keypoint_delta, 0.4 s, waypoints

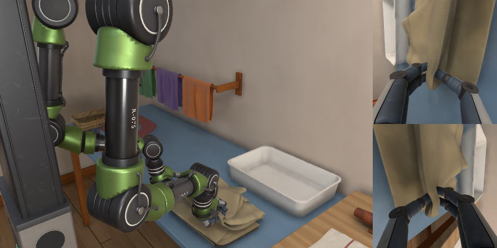R 94 719 932, 44 70 57, 55 -71 44, 3, tips 0 -12 144, 12 8 147, -12 7 146. L -31 719 1085, 65 70 30, -55 71 -45, 4, tips 0 7 142, 12 -15 147, -12 -14 146. Base. Camera 811, -1 38 93, 100 3 0

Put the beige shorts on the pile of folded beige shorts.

R486522488491508494487517491t500525486i500476487m500479489 L485522488491507494488516492t500480489i500522490m500521490 B500500500
